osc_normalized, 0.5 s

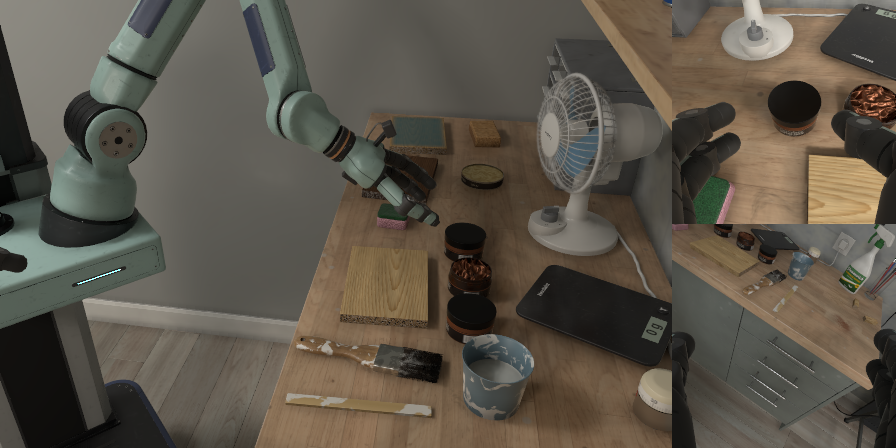R 473 -35 235, 42 78 -46, 90 -31 30, 152, tips 0 -92 177, 15 90 178, -15 90 178. L 446 658 107, 46 66 -59, 82 -57 0, 84, tips 0 54 177, 15 -52 178, -15 -52 178. Camera 1181 -50 670, -70 49 -52, 57 82 0

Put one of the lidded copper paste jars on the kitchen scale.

[0.000, -0.001, 0.000, 0.000, 0.000, 0.000, -1.00, 0.000, 0.000, 0.000, 0.000, 0.000, 0.000, 0.000, 0.000, 0.000, 0.212, 0.198, -0.317, 0.012, -0.006, -0.009, -0.11, 0.000, 0.000, 0.000, 0.000, 0.000, 0.000, 0.000, 0.000, 0.000]
